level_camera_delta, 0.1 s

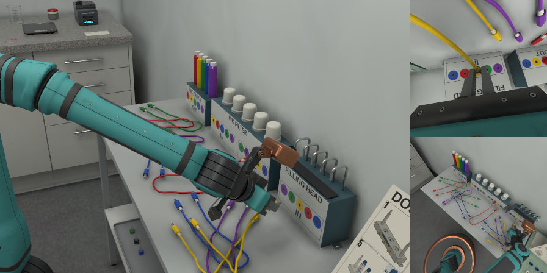R 170 624 846, 62 66 43, -57 0 82, 13. Camera 710, 1 46 89, 100 -2 0

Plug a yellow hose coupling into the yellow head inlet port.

R510492505500520499488
